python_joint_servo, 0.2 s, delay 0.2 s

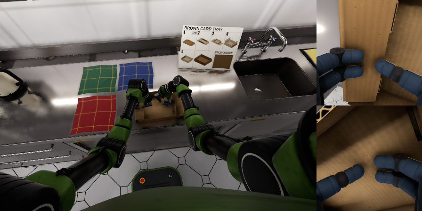R joints -1 19 66 46 -73 113, 588 -111 6, -10 16 -98, -47 -88 -10, 12, tips 0 -15 130, 12 14 130, -12 14 130. L joints -22 20 74 18 -87 112, 553 42 44, 0 35 -94, 0 -94 -35, 14, tips 0 16 129, 12 -15 130, -12 -14 130. Torso joints 785. Base. Camera 97 -10 873, 48 -7 -88, -15 -99 0
right.servo_j([-0.024, 0.336, 1.148, 0.799, -1.268, 1.973])
right.gripper.move(0.012)
right.move_thumb(0.000, -0.015, 0.130)
right.move_index(0.012, 0.014, 0.130)
right.move_middle(-0.012, 0.014, 0.130)
left.servo_j([-0.383, 0.354, 1.296, 0.318, -1.521, 1.961])
left.gripper.move(0.014)
left.move_thumb(0.000, 0.016, 0.129)
left.move_index(0.012, -0.015, 0.130)
left.move_middle(-0.012, -0.014, 0.130)
torso.move(0.785)
base.move(0.000, 0.000, 0.000)

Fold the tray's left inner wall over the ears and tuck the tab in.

right.servo_j([-0.019, 0.339, 1.123, 0.809, -1.262, 1.961])
right.gripper.move(0.020)
right.move_index(0.012, 0.027, 0.138)
left.servo_j([-0.438, 0.395, 1.211, 0.157, -1.534, 2.020])
left.gripper.move(0.019)
left.move_index(0.012, -0.020, 0.133)
left.move_middle(-0.012, -0.019, 0.133)
